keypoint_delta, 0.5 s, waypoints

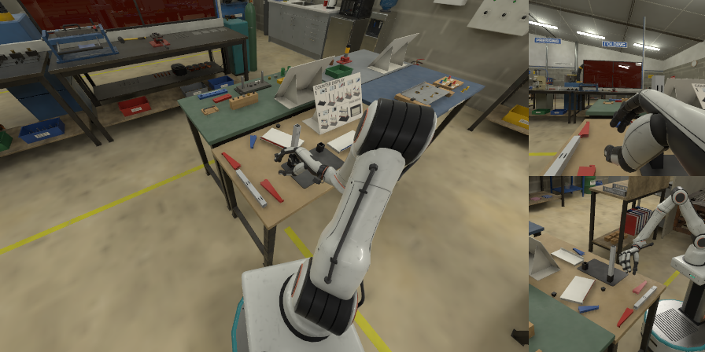R 77 637 613, -74 63 23, -18 -52 84, 39, tips 21 37 177, 34 96 178, 9 97 177, -14 57 94, -30 55 84. Base. Head -11 49. Camera 756, 0 76 65, 100 0 0

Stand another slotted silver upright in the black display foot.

R431492502568543479516549439t500500500r500500500l500500500 B500500500
